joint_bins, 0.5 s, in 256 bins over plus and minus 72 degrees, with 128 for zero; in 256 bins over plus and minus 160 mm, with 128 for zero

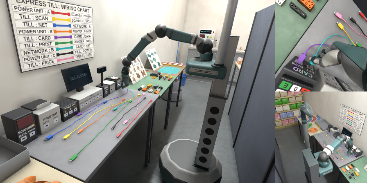R joints -18 69 72 31 -155, 675 170 841, 70 -4 -72, -71 12 -70, 0, tips 47 37 121, 20 39 117, 5 36 70. Torso joints 752. Base. Camera -40 1382 1343, 38 -85 -36, -90 -43 5

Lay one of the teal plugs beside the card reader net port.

128 128 128 128 128 0 128 127 129 128 128 128 128 128 128 128 128 128 128
